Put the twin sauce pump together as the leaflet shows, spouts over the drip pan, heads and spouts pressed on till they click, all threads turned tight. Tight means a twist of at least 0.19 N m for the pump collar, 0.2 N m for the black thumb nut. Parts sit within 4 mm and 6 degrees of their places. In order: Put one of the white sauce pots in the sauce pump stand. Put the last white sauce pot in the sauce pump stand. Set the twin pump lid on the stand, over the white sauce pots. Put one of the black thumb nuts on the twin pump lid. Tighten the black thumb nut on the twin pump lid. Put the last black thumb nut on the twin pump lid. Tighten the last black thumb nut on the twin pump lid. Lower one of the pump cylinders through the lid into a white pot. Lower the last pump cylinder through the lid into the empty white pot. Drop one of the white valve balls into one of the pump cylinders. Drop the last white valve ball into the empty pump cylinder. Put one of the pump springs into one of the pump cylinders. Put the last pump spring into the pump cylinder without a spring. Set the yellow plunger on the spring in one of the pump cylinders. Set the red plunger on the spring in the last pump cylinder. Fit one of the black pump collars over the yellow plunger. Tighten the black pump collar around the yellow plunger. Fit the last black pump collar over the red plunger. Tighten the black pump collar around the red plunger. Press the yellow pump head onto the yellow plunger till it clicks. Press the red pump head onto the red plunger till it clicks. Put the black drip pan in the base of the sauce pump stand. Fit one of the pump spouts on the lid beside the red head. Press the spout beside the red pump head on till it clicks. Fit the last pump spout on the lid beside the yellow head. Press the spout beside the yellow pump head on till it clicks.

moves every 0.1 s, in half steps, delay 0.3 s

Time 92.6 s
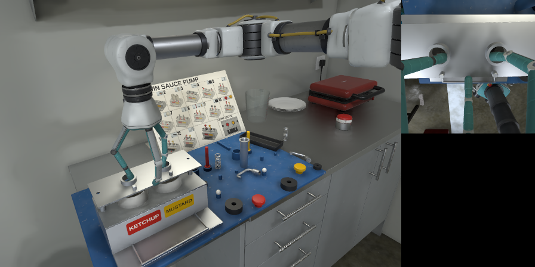C526 R463591379500600501600500505059t500456699i539522699m484510699e535520432

R503506496i474483494m521489492
R503506496
R504506498
R502506499499500503500
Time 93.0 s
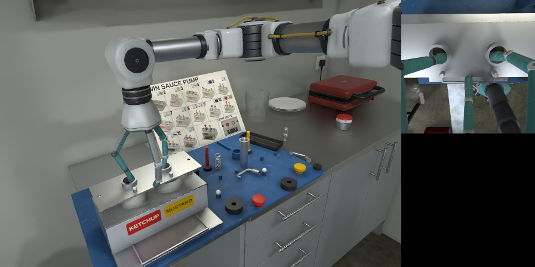C526 R464593379501600500600499504059t500456699i539521699m484510699e535521431

R504494498501500502500
hold
hold
Ri473482494
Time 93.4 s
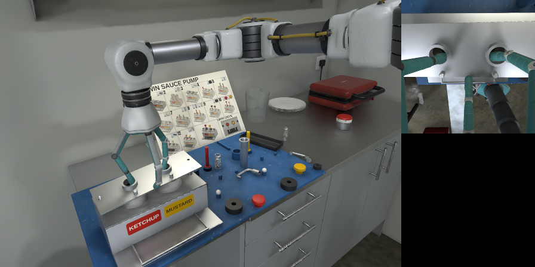C526 R464594379501600500600499505059t500456699i539521699m484510699e535521431

hold
R503492496498500501500
R501494497
R501498497499500503500
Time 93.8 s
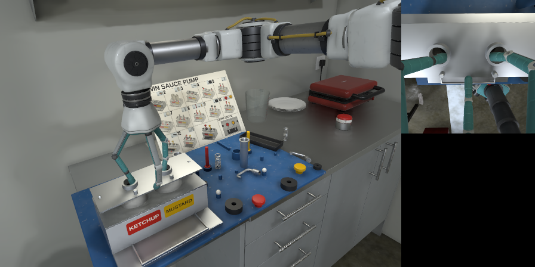C526 R464594380501600500600499504059t500456699i539522699m483510699e535521431

R501502497
R503504496
R503504496
R503506496
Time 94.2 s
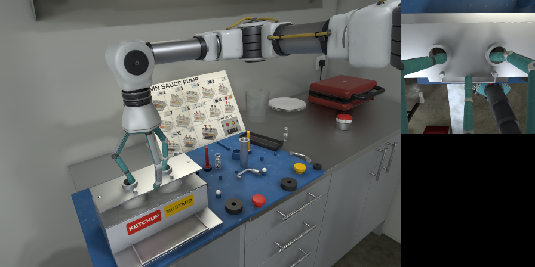C526 R464594379501600499600499505059t500456699i539522699m483510699e536521432

R504506498
hold
R502494499
hold
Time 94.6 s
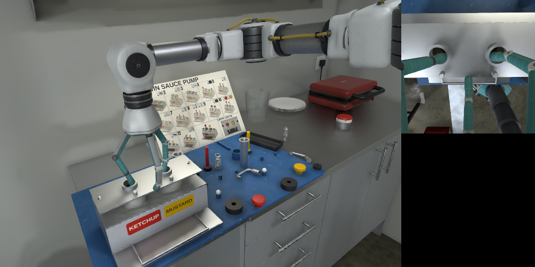C526 R463595379500600499600500504059t500456699i539522699m484510699e536521432

hold
R503496496
hold
hold
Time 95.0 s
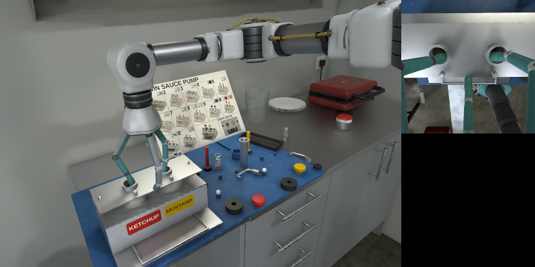C526 R463595379500600499600500504059t500456699i539522699m483510699e536521432

R504498498500500500500t500511499i485490498m512493496
Rt500501500i499499500m501499500
Rt500499500i501500500m499500500
Rt500499500i501501500m498501500
R503498496t500499500i501501500m497502500
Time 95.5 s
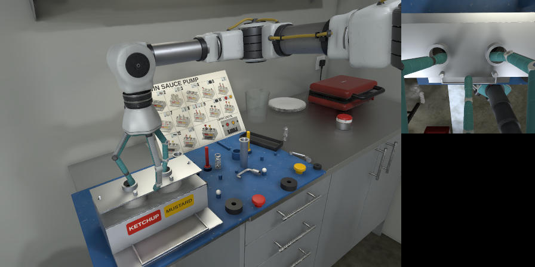C526 R464595379500600499600500504060t500455699i540522699m483510699e536521432

Rt500498500i502501500m497502500
Rt500492500i506504500m488507501
Rt500492500i506504500m480511500
Rt500496500i503503500m480511500
Rt500501500i499500500m487507500
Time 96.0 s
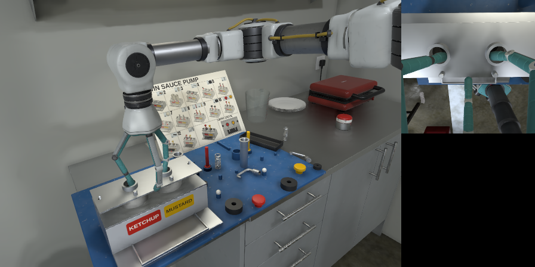C526 R464595379500600499600500504065t500453699i542523699m481512699e536522432

Rt500503500i498499500
Rt500504500i497498500
Ri497498500
R502496499
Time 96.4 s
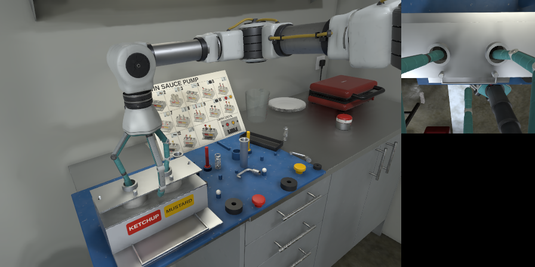C526 R464595379500600499600500504090t500446699i547527699m459524699e536522432

R502488499
R504474498
R503462496
R503458496
R501466497
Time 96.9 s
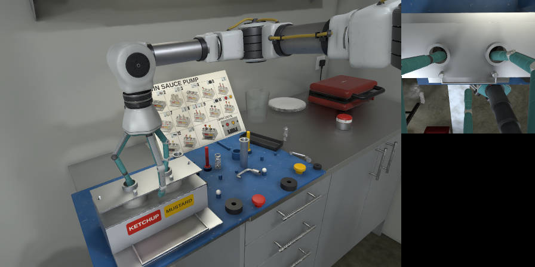C526 R464595379500600499600500504086t500450699i543525699m458525699e536521432

R501480497
hold
R504496498
hold
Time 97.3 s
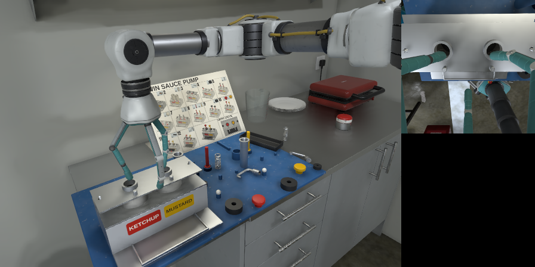C526 R464588379500600499600500504086t500450699i543525699m458525699e536520432

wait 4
R504498498
hold
hold
hold
R515498513500508500500t500505500i496497500m504497500
R529498530500518500500t500511500i491495500m509495500
R547498555499528503500t500512500i490494500m510494500
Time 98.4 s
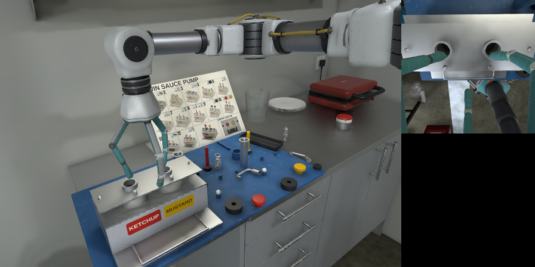C526 R464588380500600499600500504086t500450699i543525699m458525699e536519432

R562498570499538503500t500512500i490494500m510494500
R572498582499544503500t500511500i490494500m510494500
R577500587499548503500t500511500i490494500m510494500
R578504589499548503500t500501500i498499500m502499500
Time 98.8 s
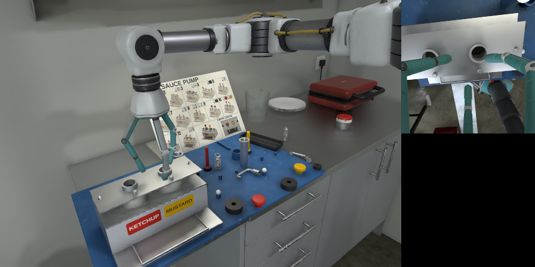C526 R469588386499600499600501492063t500462699i534519699m467519699e542519435

R577512587499548503500t500509498i488493497m512493497
R571530581499542503500t500501500i498499500m502499500
R565552573499534503500t500503501i497499501m502499501
R549578554498524501500t500504500i494497499m506497499
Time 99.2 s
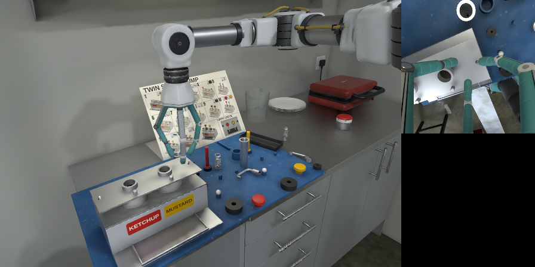C526 R483589403497600498593503463043t500472699i524514699m476514699e562516444

R531596536500516500500t500517495i478488492m522488492
R517602516t500502500i498499500m502499500
R507594505t500494502i510505503m490506503
R504574498
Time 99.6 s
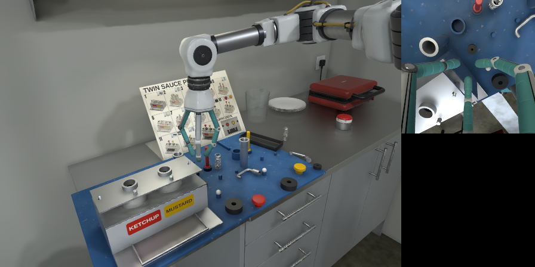C526 R493600415495600498583503445023t500480698i515509698m485509698e579513447

R503552496501500502500
R501528497
hold
hold
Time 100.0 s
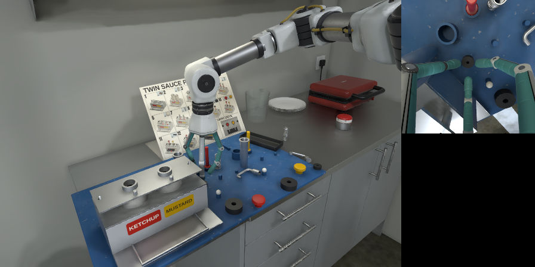C526 R495616417496600499582503443031t500478699i519511699m481511699e578515447

hold
R503504496
R503512496
R503522496
R501526497
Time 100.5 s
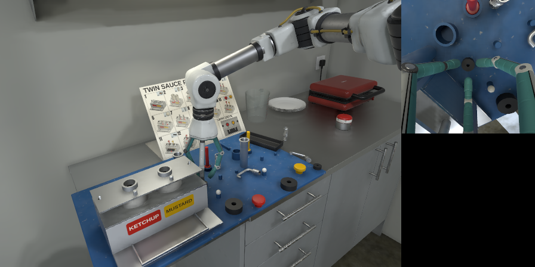C526 R494619417495600499582504443032t500478699i520511699m480512699e577516446

R501522497
R502514499
R502506499
hold
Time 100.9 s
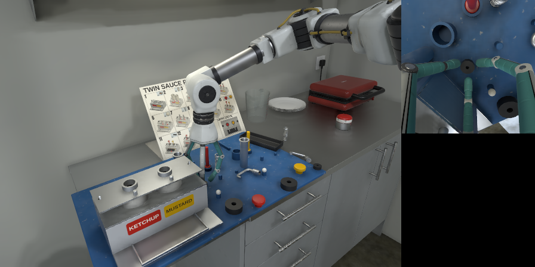C526 R494623417495600499582503443032t500478699i520511699m480512699e576517446

R503498496
hold
hold
Rt500501501i498500501m501499501
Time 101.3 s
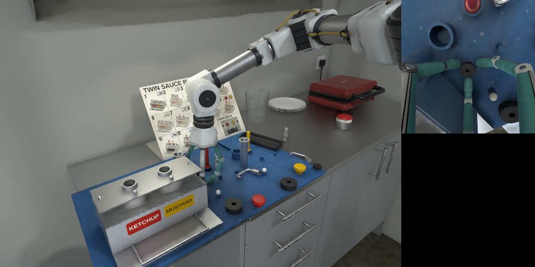C526 R494625417495600499582503443032t500478699i520511699m480512699e575517446

Rt500504501i497498501m503498501
Rt500505500i496498500m504498500
Rt500506500i495497500m505497500
Rt500506500i495497500m505497500
Rt500501499i498499499m501499499
Rt500506498i492495497m508495497
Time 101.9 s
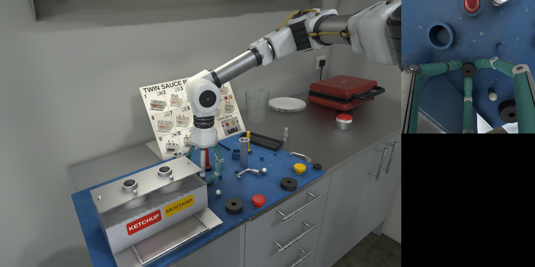C526 R495625417495600499582504443025t500482700i517510700m483510700e575517446

Rt500511496i486492494m514491494
R501494497t500514495i482490493m518489493
R501476497
R501452497
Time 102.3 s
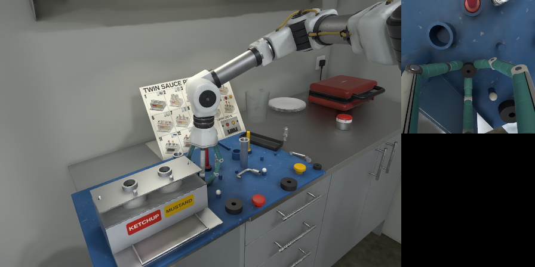C526 R494625417495600499582504443021t500484699i515508699m484509700e575517446

R503422496m518489493
R503400496500496500500
R499396494500474500500
R497406490500446500500
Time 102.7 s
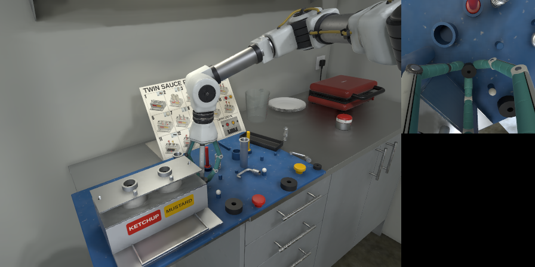C526 R494620417495600499582504443020t500485699i514508699m485509699e576516446

R496418487500426500500
R493426486500418500500
R492436484499414498500
R491446482499414498500i482492493
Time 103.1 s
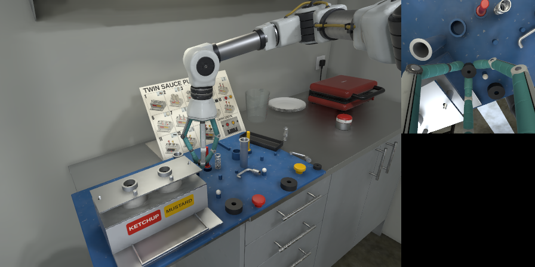C526 R494602416495600498592504461020t500485699i515508699m485509699e580513447

R490460480500412500500
R489472479500414500500
R492480479500414500500
R493486481500414500500
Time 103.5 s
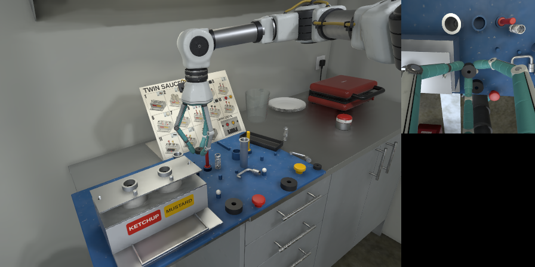C526 R492591413497600495599503514020t500485699i514509699m485509699e578513447

R494490483500414500500
R493490486501414502500e480500496
R493490486501414502500
R494490483501412502500
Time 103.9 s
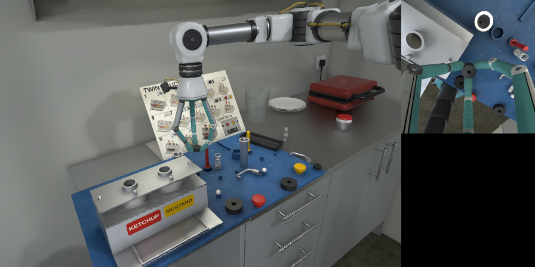C526 R490588410500600494577504564020t500485699i514509699m485509699e574514446

R494492483500412500500
R494494483500414500500
R494494483500414500500e479500497
R494496483500414500500e481498498
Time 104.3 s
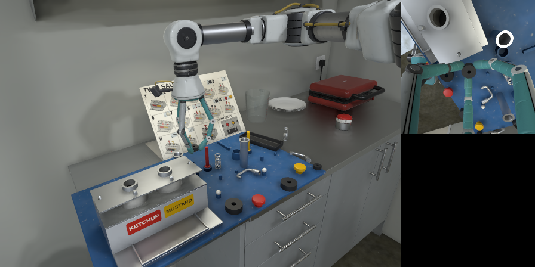C526 R489587408502600495531504595020t500485699i514509699m485509699e570514445

R494498483500414500500
R494500483500414500500
R495502485500420500500
R495504485500428500500
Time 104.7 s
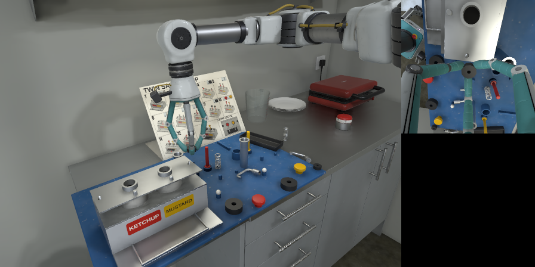C526 R487587405505600497477504597020t500485699i514509699m485509699e565515444

R498510487501448502500
R499512489501468502500t500511497i482492494
R501510493500486500500
hold
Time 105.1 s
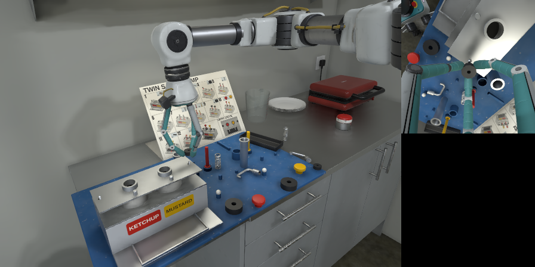C526 R486588403506600500434504575020t500485699i514509699m485509699e561516443

Rm519490492
hold
hold
R503498496
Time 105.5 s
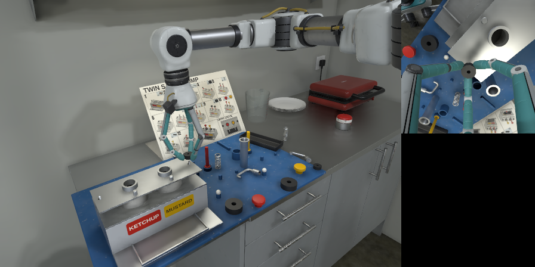C526 R486590402505600500427504568020t500485699i514509699m484509699e560517443

R502502495
R501504493
R502506495
R503508496
R503508496
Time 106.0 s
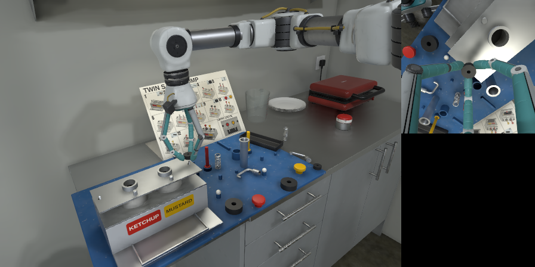C526 R486590402505600500427504568020t500485699i514509699m485509699e560517443

R503508496
R503508496
hold
hold
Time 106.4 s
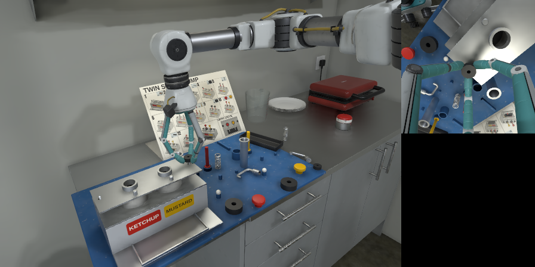C526 R486592401506600500427504568020t500485699i514509699m485509699e560517443

R501502497500544500500t499513495i480490492m524488490
R499504498500590500500t499516495i477488491m527487489
R500504500500620500500t499516494i477489490m527486488
R500502500500628500500t499516494i476489490m526486489
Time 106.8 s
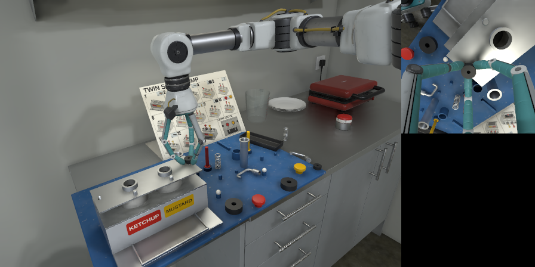C526 R486593401505600500427504568020t500485699i514509699m484509699e560517443

R500502500500630500500t499516494
R501502502500630500500
R501502502500630500500e519490506
R501502502500630500500
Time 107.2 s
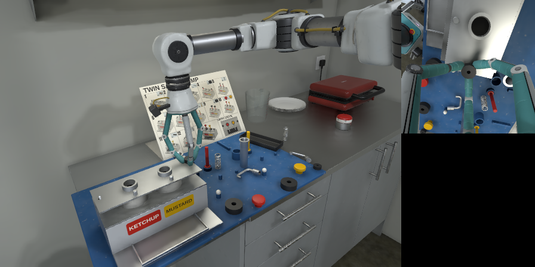C526 R485593402504600497482504598019t500486698i514508699m485510699e561518443

R503502501500630500500t499515495i475491490m525485489
R504502503500630500500
R505502502500630500500
R504502500500630500500
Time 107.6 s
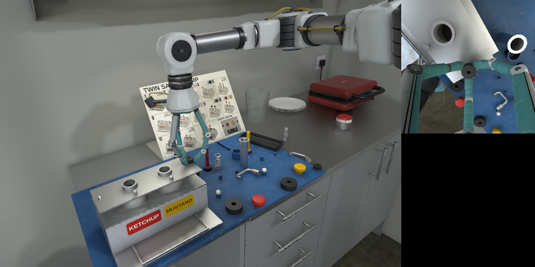C526 R485593402501600495559504580019t500486698i514508699m485510699e564516444

R504502500500632500500
R506502499500632500500
R506502499500630500500
R505502497500630500500
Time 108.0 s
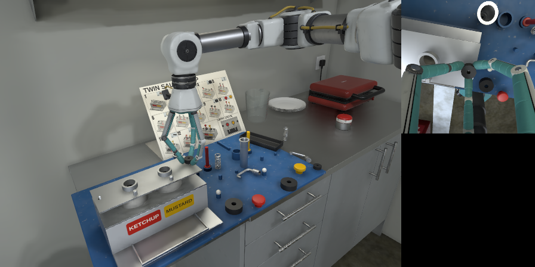C526 R485593402497600496599504512019t500486698i514508699m485510699e567516445

R505502497500630500500
R507502496499630498500
R506502495499630498500
R504502496500630500500e487500497
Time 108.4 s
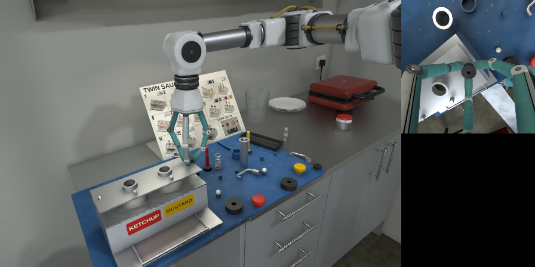C526 R485593403494600499576504435019t500486698i514508699m485510699e567516445

R504502494502630499500
R504502494502630499500
R504502494500630500500
R502502495500624500500
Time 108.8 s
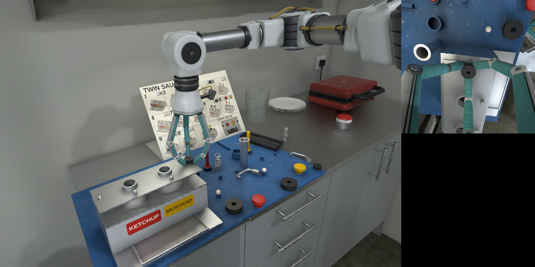C526 R486593403496600503505503400019t500486698i513508699m485509699e566516445

R502502495500586500500
R503502496
hold
hold
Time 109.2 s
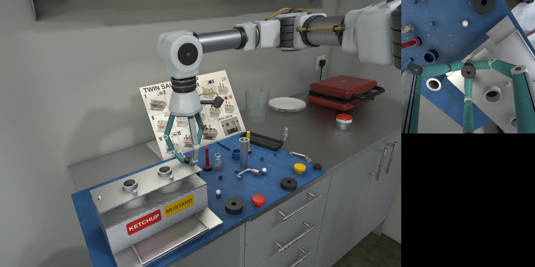C526 R486593402499600505431503427019t500486698i513508699m485509699e563517444

hold
R502500499496494500500t500508497i488496496m513492495
R500500500489480501500t500501500i500500501m500500501
R500498500490442498500t500499500i501500500m500501500
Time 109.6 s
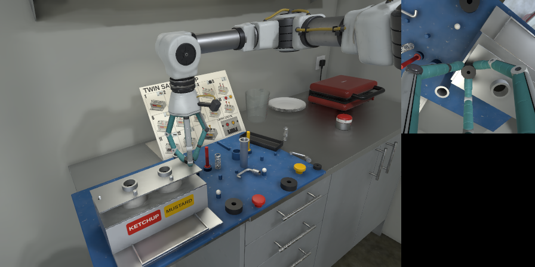C526 R486593402500600505419503441019t500486698i513508699m485509699e562518444

R499496498495404498500t500499500i501501500m499502500
R498496496499378498500t500499499i501501499m499502499e501494502
R498496496500370500500t500498500i502501500m498502500
R501494497500368500500t500498500i503501500
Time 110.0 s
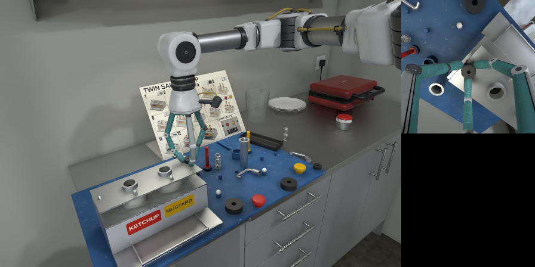C526 R486593402500600500435500424023t500483699i515510699m483510699e564517444

R504496498500368500500i502500500m500500501
R504498498500370500500m501499500
R503498496500370500500t500499500
R503496496498370501500t500498500i501501500m500500499
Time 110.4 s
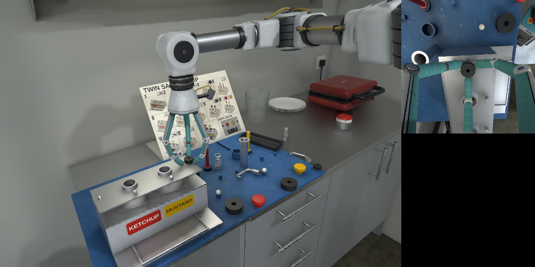C526 R486593402501600500511500401029t500480699i517511699m481512699e563517444

R503496496498368501500m499500500
R502498499501368502500t500498501i502501501
R502498499501368502500
R503496496501370502500e506492504
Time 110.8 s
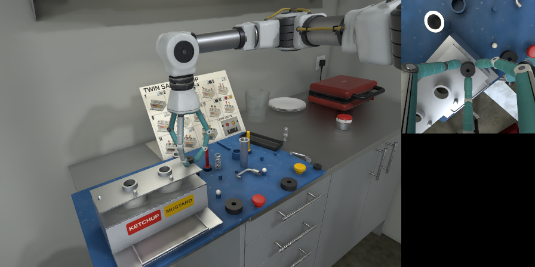C526 R486593402501600500580499441030t500479699i518511699m482511699e563517444

R503496496500370500500
R503496496500368500500
R504498498500368500500
R502498499500368500500
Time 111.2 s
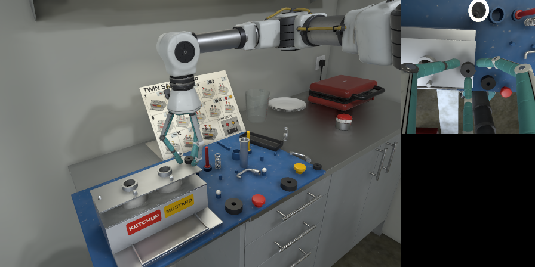C526 R486593402500600500598500520033t500477700i520512700m481511699e564517444

R502498499500370500500
R503498496500370500500
R503498496500370500500
R503496496500368500500
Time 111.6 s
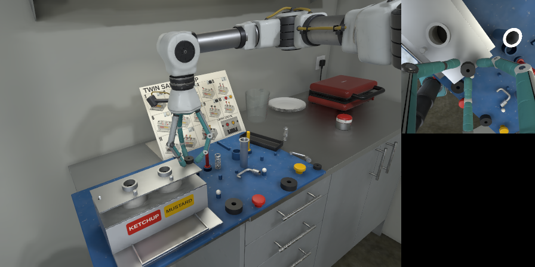C526 R486593402500600500551500586033t500477700i520512700m481511699e564516444

R501496497500368500500
R501498497500368500500
R501498497500370500500e504494503
R504498498500370500500
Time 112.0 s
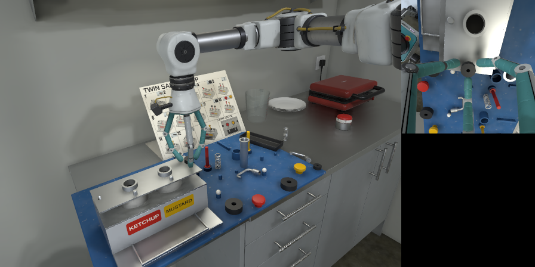C526 R486593402500600500471500596033t500477700i520512700m481511699e564517444

R504496498500370500500
R504498498500368500500
R501498497500376500500
R501498497500414500500
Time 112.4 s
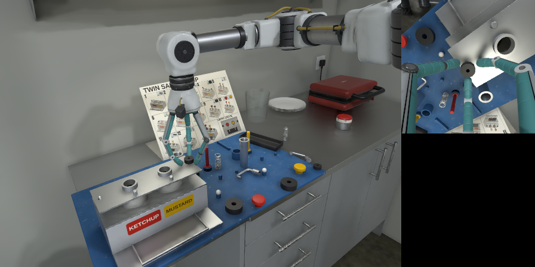C526 R486593402500600500410500543033t500477700i520512700m481511699e564516444

hold
hold
hold
hold
